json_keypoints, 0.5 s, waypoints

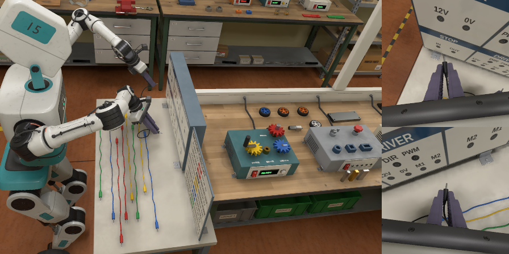R 547 22 81, 55 -9 -83, -43 -89 -19, 11. L 548 245 200, 55 8 -83, 42 -89 19, 11. Base. Camera 353 -1101 1204, 23 69 -68, 97 -19 13
{"right": {"points": [481.0, 32.8, 180.6, 553.8, 35.7, 84.1, 540.8, 8.7, 78.3]}, "left": {"points": [481.2, 235.4, 299.6, 554.0, 231.5, 203.1, 541.0, 258.8, 197.1]}, "base": [0.0, 0.0, 0.000]}

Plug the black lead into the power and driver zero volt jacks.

{"right": {"points": [498.3, 74.3, 173.2, 569.2, 101.2, 79.7, 567.2, 81.8, 74.8]}, "left": {"points": [498.6, 254.8, 332.3, 569.0, 227.6, 238.5, 567.0, 246.9, 233.5]}}
